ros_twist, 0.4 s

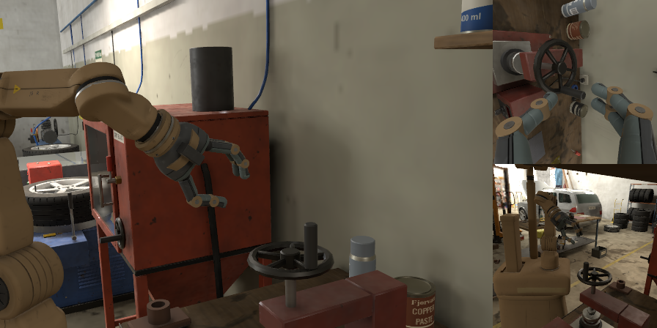R 192 -268 456, 64 -45 -62, 45 -44 78, 36, tips 0 -26 122, 10 24 123, -10 24 123. Camera -435 -504 611, 93 31 -18, 31 -95 -3

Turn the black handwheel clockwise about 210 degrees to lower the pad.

twist: {linear: {x: -0.004, y: -0.093, z: -0.007}, angular: {x: 0.76, y: -1.29, z: -0.79}}
gripper: {position: 0.039}
thumb: {thumb_x: 0.000, thumb_y: -0.011, thumb_z: 0.002}
index: {index_x: 0.000, index_y: 0.011, index_z: 0.002}
middle: {middle_x: 0.000, middle_y: 0.011, middle_z: 0.002}
